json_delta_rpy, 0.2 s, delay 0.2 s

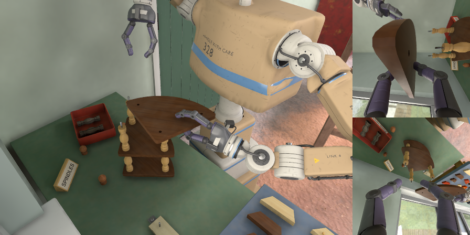R 351 -129 410, 33 28 -90, -64 77 0, 40, tips 0 -29 146, 0 28 146. L 381 156 333, 42 -90 12, 5 -11 -99, 5, tips 0 10 144, 0 -11 146. Base. Camera 687 590 802, -42 -62 -66, -83 56 0

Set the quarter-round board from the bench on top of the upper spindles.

{"left": {"position": {"x": 14.8, "y": -40.3, "z": -8.4}, "rotation": {"roll": 0.5, "pitch": 0.2, "yaw": -10.6}, "grip": 0.00}}
